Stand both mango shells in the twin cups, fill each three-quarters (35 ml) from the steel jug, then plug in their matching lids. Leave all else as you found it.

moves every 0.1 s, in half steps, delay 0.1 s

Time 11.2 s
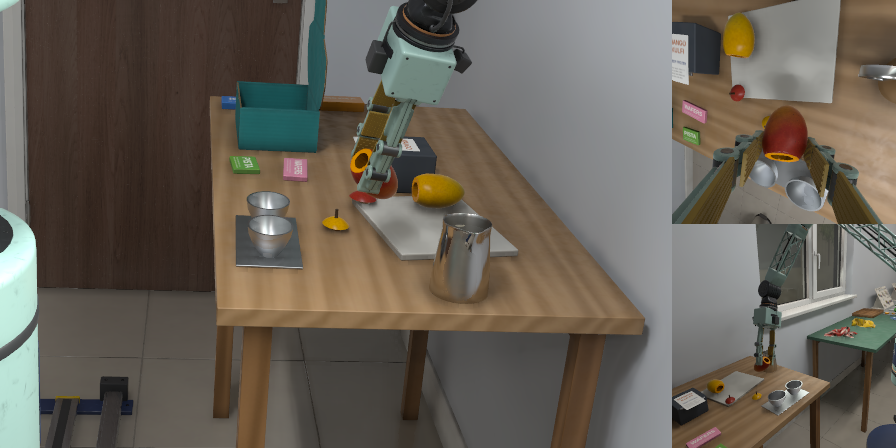C521 R519625642472590533512537408064e496451565

R400488469467490567500
R407494470461488559500
R419500473462486549500
R437510479470488538500
R454520484480492525500
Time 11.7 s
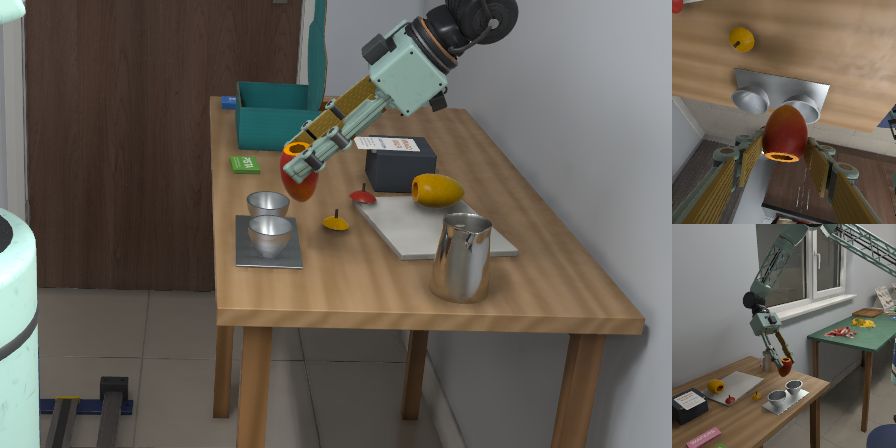C521 R495622633429570504505510401064e504470576

R471522490489496514500
R486520495496498507500
hold
R500504500
hold
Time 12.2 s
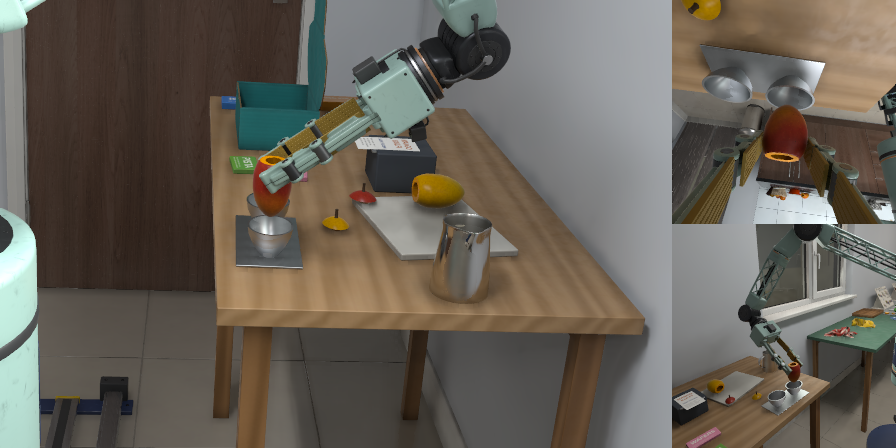C521 R488626631421561493509501400064e507482583

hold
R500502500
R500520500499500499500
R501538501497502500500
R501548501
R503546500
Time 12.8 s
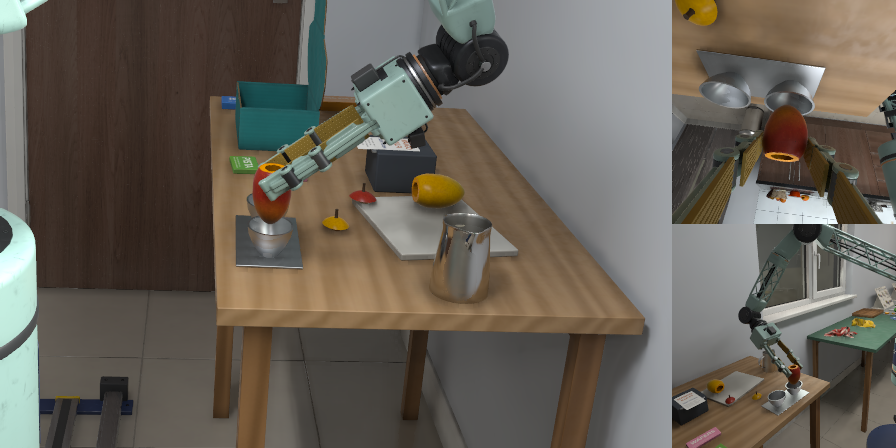C521 R488631631421561493508499400064e507485584

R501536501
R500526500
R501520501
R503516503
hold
